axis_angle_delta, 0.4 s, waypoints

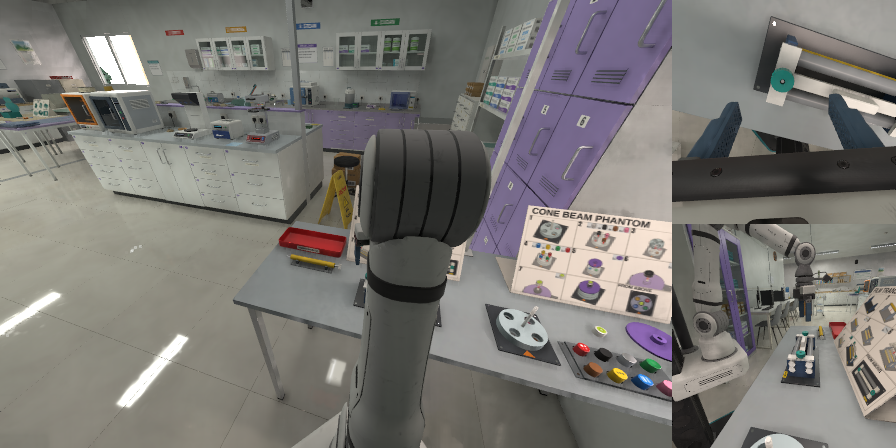R 395 -254 164, 0 0 -100, -42 -91 0, 80. Base. Camera 0 105 638, 72 -42 -55, -51 -86 0

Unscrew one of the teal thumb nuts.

position: 0.4 0.0 -7.2; rotation: -0.09 -0.15 0.98 0.5; gripper: 3.8
base: 0.0 0.0 0.0
